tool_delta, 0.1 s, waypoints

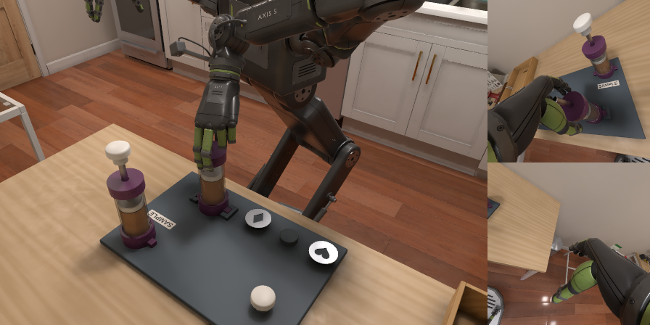R -319 292 1007, 0 100 1, -80 1 -60, 96, tips 15 -12 123, 21 106 124, 4 106 125, -13 107 122, -28 104 102. L -65 449 626, 0 100 1, 22 -1 97, 76, tips 15 -1 124, 24 -92 125, 6 -92 125, -10 -40 66, -21 -39 60. Base. Camera 615, 0 61 79, 100 0 0

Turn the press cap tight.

R500501500499500500500 L503499501500500422491t500495500i500505500m500505500r500500499l500500499 B500500500
